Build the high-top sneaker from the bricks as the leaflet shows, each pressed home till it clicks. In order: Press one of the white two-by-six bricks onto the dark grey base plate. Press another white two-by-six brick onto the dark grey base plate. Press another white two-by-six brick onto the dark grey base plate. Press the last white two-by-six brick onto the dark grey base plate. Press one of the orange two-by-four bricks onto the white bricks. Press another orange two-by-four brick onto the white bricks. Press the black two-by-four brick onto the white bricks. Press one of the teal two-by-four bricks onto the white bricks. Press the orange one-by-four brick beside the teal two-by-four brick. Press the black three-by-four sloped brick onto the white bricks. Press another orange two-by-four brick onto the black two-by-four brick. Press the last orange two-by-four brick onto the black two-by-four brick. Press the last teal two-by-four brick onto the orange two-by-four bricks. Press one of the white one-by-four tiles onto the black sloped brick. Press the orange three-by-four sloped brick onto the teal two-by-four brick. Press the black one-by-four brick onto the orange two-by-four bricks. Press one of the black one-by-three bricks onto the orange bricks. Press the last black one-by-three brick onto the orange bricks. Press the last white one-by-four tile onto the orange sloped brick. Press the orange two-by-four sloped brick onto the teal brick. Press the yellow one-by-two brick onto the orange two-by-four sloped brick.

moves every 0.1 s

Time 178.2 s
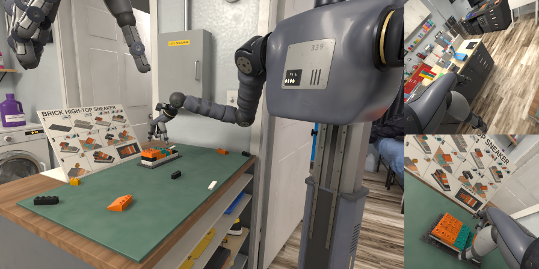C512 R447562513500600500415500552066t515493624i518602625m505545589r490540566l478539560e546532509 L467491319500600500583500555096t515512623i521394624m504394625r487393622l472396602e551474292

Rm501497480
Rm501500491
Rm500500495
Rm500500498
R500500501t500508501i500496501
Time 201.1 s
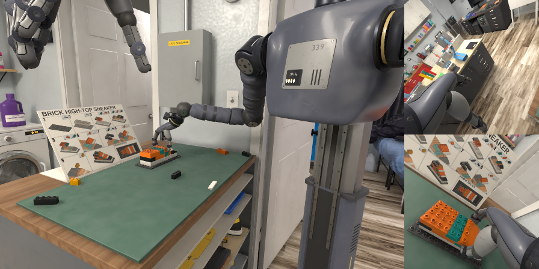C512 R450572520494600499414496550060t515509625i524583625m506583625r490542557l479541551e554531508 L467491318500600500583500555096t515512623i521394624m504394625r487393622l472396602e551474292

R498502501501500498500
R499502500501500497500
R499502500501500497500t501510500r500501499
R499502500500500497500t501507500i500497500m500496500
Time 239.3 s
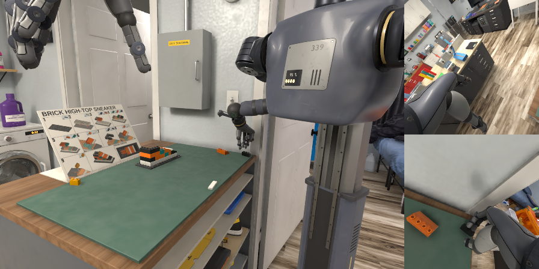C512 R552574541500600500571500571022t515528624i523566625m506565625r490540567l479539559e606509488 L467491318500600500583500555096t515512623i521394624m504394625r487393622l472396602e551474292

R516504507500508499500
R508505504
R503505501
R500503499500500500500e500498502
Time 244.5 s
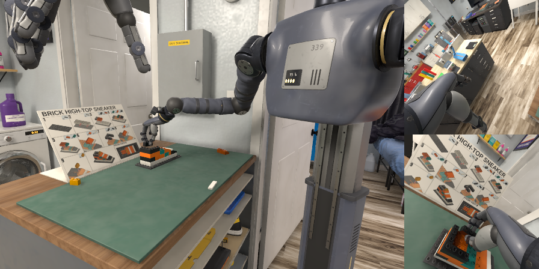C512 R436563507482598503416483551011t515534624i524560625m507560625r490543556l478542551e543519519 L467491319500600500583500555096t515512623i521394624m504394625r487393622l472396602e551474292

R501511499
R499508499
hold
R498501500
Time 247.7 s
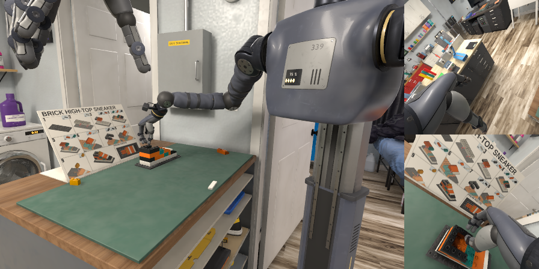C512 R434562507500600500414500551010t515534624i524559625m507559625r490540566l478539560e532514522 L467491319500600500583500555096t515512623i521394624m504394625r487393622l472396602e551474292

Ri500496500m500496500
Rt500503500i500495500m500496500
Rt500503500i500496500m500496500
Ri500495500m500496500
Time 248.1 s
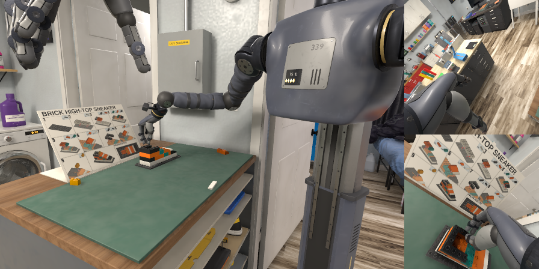C512 R434562507500600500414500551002t515537624i524554625m506554625r490540566l478539560e532514522 L467491319500600500583500555096t515512623i521394624m504394625r487393622l472396602e551474292

Rt500503500m500496500
Rt500503500
Rt500503500
R501499500t500503500
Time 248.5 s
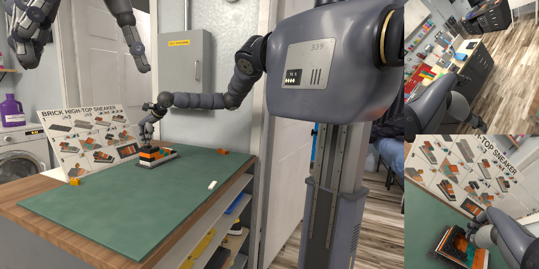C512 R434562507500600500414500551000t515540624i524551625m506551625r490540566l478539560e532514522 L467491319500600500583500555096t515512623i521394624m504394625r487393622l472396602e551474292

Rt500503499i499498499m500498499
Rt502517493i497491496m499491495r500500498l500500498
Rt504531484i495484493m498484491r500500497l501500497
Rt503525488i497487494m498488493
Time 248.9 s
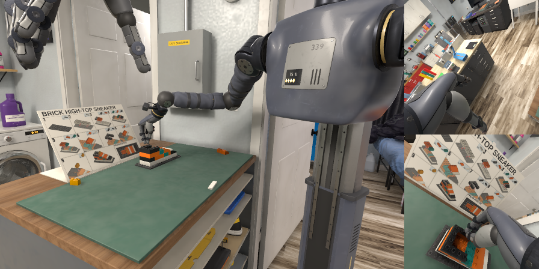C512 R435561506500600500414500551000t515543623i524549625m506548624r490540565l479539558e532514522 L467491319500600500583500555096t515512623i521394624m504394625r487393622l472396602e551474292

R500502501t502515494i497492497m499493497r500500497l501501497
R500505501t500505498i496498499m499498499r500500497
R501509500t499499500i498502501m498501501r500500497l501500498
R501512499r500500497l500500498
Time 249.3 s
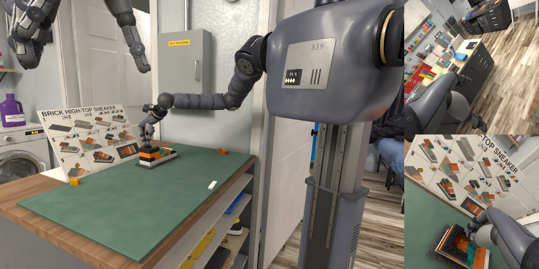C512 R434563507499600500414499551000t515542623i523549625m506548624r490540561l479540555e533515522 L467491319500600500583500555096t515512623i521394624m504394625r487393622l472396602e551474292

R501513499t500500499r500501498e500501500
R502516499m500501501l499501499
R503517499r499501500
R504517499l500500501
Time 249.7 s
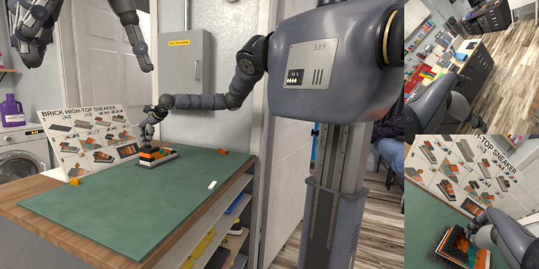C512 R434563507497600501414497551000t515540623i524548625m505548624r490541559l478540554e533515522 L468491318500600500583500555096t515512623i521394624m504394625r487393622l472396602e551474292

Rm500502501
R503515499r500500501
R502508499t501500500i501504501m500504501r500500502l501500501
R501500500t500496500i502509501m500508501r500499503l500500502
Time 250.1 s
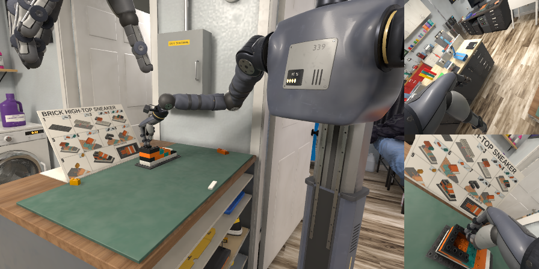C512 R435563507498600500414498551000t515541623i524549625m505549624r490541561l478540555e533515522 L468491318500600500583500555096t515512623i521394624m504394625r487393622l472396602e551474292

R500493500t500486501i502517501m500518502r500498503l500500503
R500488500t500478501i501524501m500522501r500499503
R501485500t500476501i499525500m501524501
R501487500t500484500r500500502l500500501
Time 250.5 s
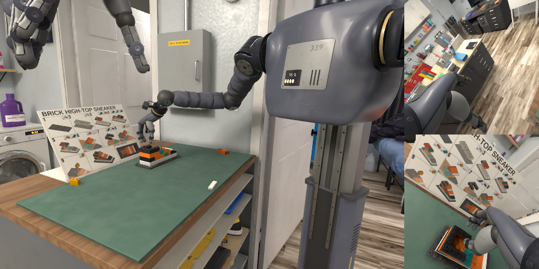C512 R435559507500600500414500551036t515521624i525572626m505572626r490540564l478540558e532514522 L467491319500600500583500555096t515512623i521394624m504394625r487393622l472396602e551474292

R500492500i499508499m501508499r500500502
Rm500502499r500501501
Rr500501501l501499501
Rt500500501
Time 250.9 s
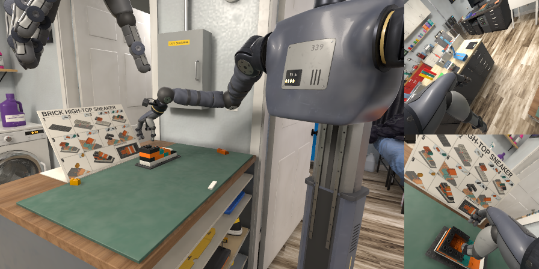C512 R435557507500600500414500551052t515513624i524580625m506580625r490540566l478540558e532513523 L467491319500600500583500555096t515512623i521394624m504394625r487393622l472396602e551474292

Rt500506500i499496500m500496500l501499501
R500502500t500513500i499488500m500488500
R500504500i500488500m500488500
R499507500t500504500i500498500m500498500
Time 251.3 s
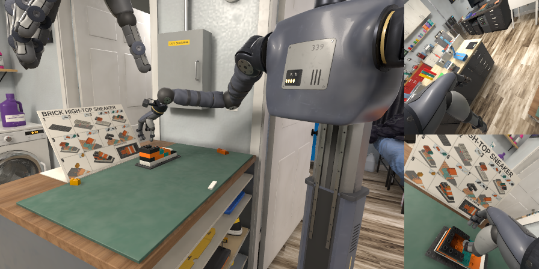C512 R435558507500600500414500551033t515523624i524571625m506570625r490540566l479539559e532513522 L467491319500600500583500555096t515512623i521394624m504394625r487393622l472396602e551474292

R499508500500501500500t502517496i499492498m500493497r500500498l500500498
R499507501t500502500i500497500m500497500r500500499l500500501e498498501
R500506501t500499500i500498500m500499500l500500501e499498501
R500509500t501510498i500494499m500494499r500500499l500500499
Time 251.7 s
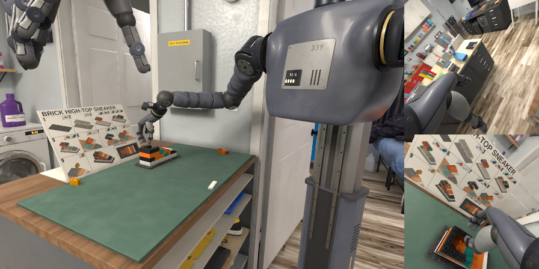C512 R434561507500600500415500552022t515529623i524566625m506567625r490540565l479539560e532513523 L467491319500600500583500555096t515512623i521394624m504394625r487393622l472396602e551474292

R500514499t500497501i500501500m500501500r500500501l501500500
R500514500t501509498i499495499m500495499r500500499l500500499
R500511500t499493502i500503501m500503501r500500501l500500501
R500507500t499495501
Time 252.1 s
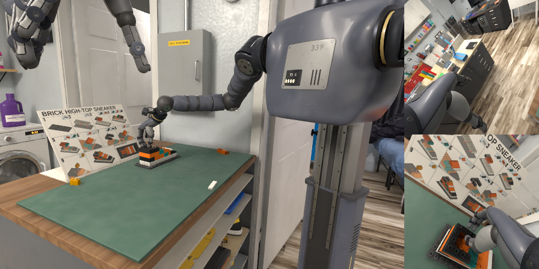C512 R434567507500600500415500552016t516533623i523564624m506564624r490540565l479539559e532515521 L467491319500600500583500555096t515512623i521394624m504394625r487393622l472396602e551474292

Ri501503501
Rm500501501
Rt500504500i500496500m500497500
R501500500t500505500i500495500m500490500
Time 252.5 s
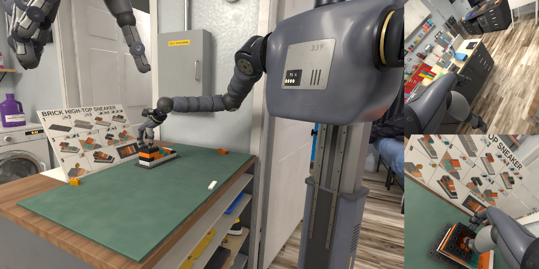C512 R434567507500600500415500552021t515529624i524565625m506565625r490540566l478539560e532515521 L467491319500600500583500555096t515512623i521394624m504394625r487393622l472396602e551474292

Rt500505500i500495500m500495500
Rt500504500i500495500m500495500
Rt500504500i500495500m500501500
Rt501506498i499496499m500496498
Rt502522491i498489495m499488494r500500498l500500498
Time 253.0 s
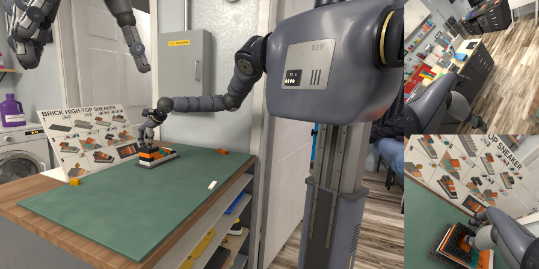C512 R434567507500600500415500552013t515533625i524561626m506561625r490540566l478539560e532515521 L467491319500600500583500555096t515512623i521394624m504394625r487393622l472396602e551474292

Rt504535483i497482492m499482491r500500497l501500497
R500500500
R500501500t505535483i497482493m499483492r500500497l501501497
R500503500500499500500t504534483r500500497
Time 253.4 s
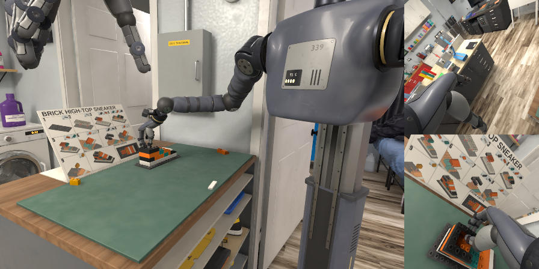C512 R434568507500600500415499552009t515534624i525559625m506559624r490540563l479539556e532516521 L467491319500600500583500555096t515512623i521394624m504394625r487393622l472396602e551474292

R500504500500495499500t504533484i496484493m499484492l501500498
R500505500500492499500t504531486i496485494m501486493r500500497l500500498
R501505500500490500500t504529487i497485494m502487494l500500498
R501505501500490500500t503528488r500501497l500500498
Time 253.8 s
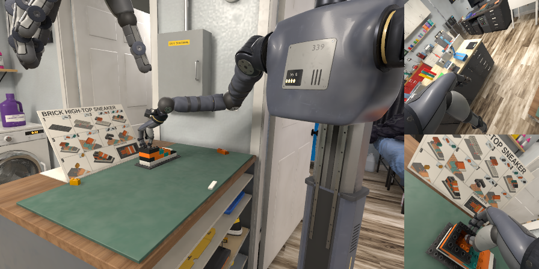C512 R434568507499600501410499543009t515535624i522560625m504558624r490540559l479540554e533514522 L467491318500600500583500555096t515512623i521394624m504394625r487393622l472396602e551474292

R500505501500491499500t502527489m501489495l500501498
R500505500500493499500t501526489i498485494
Rt500525489i498486495m500491496r500501499
R500505500499500499500t499525490l500501499
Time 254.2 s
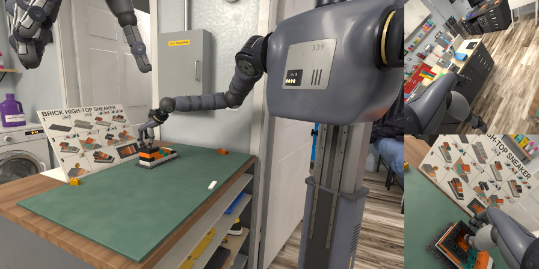C512 R434568507499600501406499534010t517534624i523561625m505557624r490541557l478541552e534512523 L468491318500600500583500555096t515512623i521394624m504394625r487393622l472396602e551474292

R500503500499507499500t499525489r499501499
R500502500500514500500t499520493i499488496m500493497e495506496
R500501500500514500500t500507498i500496499m500497499r500500501
R500500500500510500500t501499500i500501500m500500499r501499501l500499501
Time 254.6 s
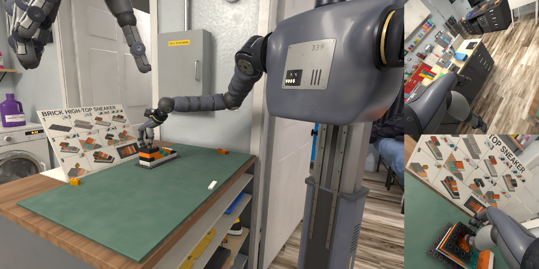C512 R434568507500600500412500548011t515534624i523560625m506559625r490542557l478542551e533514522 L467491318500600500583500555096t515512623i521394624m504394625r487393622l472396602e551474292

R500499500t502498500i499503500m500501499
R500497500t502497500i499504500m500502499
R500492499t501497500i500505500m500503500
R501488499t500496500m500506500r499500503l501499503
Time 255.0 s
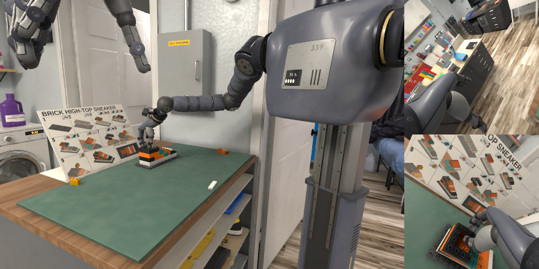C512 R434566507500600500414500552017t517530624i522564625m506561624r491541558l478541552e532515522 L467491319500600500583500555096t515512623i521394624m504394625r487393622l472396602e551474292

R500486500t499497500i501502500m500505501r499499503l501499504
R500487500t498498500i501501500l500499503
R500490500m501501501r500501504l500500502
R500494500r500501504l500500502
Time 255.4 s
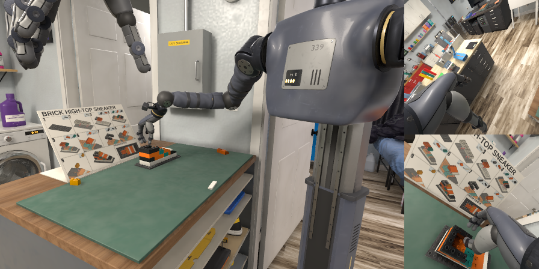C512 R434561507500600500414500552024t515528624i523566625m506566625r490540561l478539556e532514522 L467491319500600500583500555096t515512623i521394624m504394625r487393622l472396602e551474292

R500497500r500500504
Rr500500502l501500502
Rr500500502
Rr500500501l500500502
hold
Rt500496501i500506501m499497497l500500501
